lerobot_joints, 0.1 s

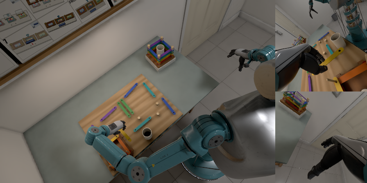R joints 13 17 -8 136 11 -104 18, 414 -228 168, 0 0 -100, 100 0 0, 96, tips 15 -12 123, 21 106 124, 4 106 125. L joints -27 64 39 71 107 -92 -99, 262 589 128, 1 -3 -100, -43 90 -4, 15, tips 15 -32 125, 21 -61 126, 4 -62 126. Torso joints 339. Base. Camera -4 452 1070, 45 -4 -89, -31 -94 -12
{"right_j1.pos": 12.9, "right_j2.pos": 16.8, "right_j3.pos": -8.0, "right_j4.pos": 136.1, "right_j5.pos": 10.6, "right_j6.pos": -103.5, "right_j7.pos": 18.0, "right_grip.pos": 100, "right_thumb_x.pos": 15.0, "right_thumb_y.pos": -11.9, "right_thumb_z.pos": 123.1, "right_index_x.pos": 21.2, "right_index_y.pos": 105.6, "right_index_z.pos": 124.3, "right_middle_x.pos": 4.1, "right_middle_y.pos": 106.2, "right_middle_z.pos": 125.3, "left_j1.pos": -27.0, "left_j2.pos": 64.1, "left_j3.pos": 39.0, "left_j4.pos": 70.9, "left_j5.pos": 107.2, "left_j6.pos": -92.0, "left_j7.pos": -98.8, "left_grip.pos": 16, "left_thumb_x.pos": 15.3, "left_thumb_y.pos": -31.7, "left_thumb_z.pos": 124.6, "left_index_x.pos": 21.3, "left_index_y.pos": -61.3, "left_index_z.pos": 125.6, "left_middle_x.pos": 3.8, "left_middle_y.pos": -61.9, "left_middle_z.pos": 125.6, "t1.pos": 339.3, "forward.pos": 0.0, "left.pos": 0.0, "turn_left.pos": 0.0}

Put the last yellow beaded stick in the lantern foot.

{"right_j1.pos": 12.9, "right_j2.pos": 16.8, "right_j3.pos": -8.1, "right_j4.pos": 136.2, "right_j5.pos": 10.6, "right_j6.pos": -103.6, "right_j7.pos": 18.1, "right_grip.pos": 100, "right_thumb_x.pos": 15.0, "right_thumb_y.pos": -11.9, "right_thumb_z.pos": 123.1, "right_index_x.pos": 21.2, "right_index_y.pos": 105.6, "right_index_z.pos": 124.3, "right_middle_x.pos": 4.0, "right_middle_y.pos": 106.1, "right_middle_z.pos": 125.3, "left_j1.pos": -33.9, "left_j2.pos": 59.4, "left_j3.pos": 51.6, "left_j4.pos": 76.7, "left_j5.pos": 104.8, "left_j6.pos": -91.8, "left_j7.pos": -89.7, "left_grip.pos": 1, "left_thumb_x.pos": 15.4, "left_thumb_y.pos": -36.0, "left_thumb_z.pos": 123.6, "left_index_x.pos": 21.2, "left_index_y.pos": -58.6, "left_index_z.pos": 124.8, "left_middle_x.pos": 3.8, "left_middle_y.pos": -60.3, "left_middle_z.pos": 125.2, "t1.pos": 339.3, "forward.pos": 0.0, "left.pos": 0.0, "turn_left.pos": 0.0}
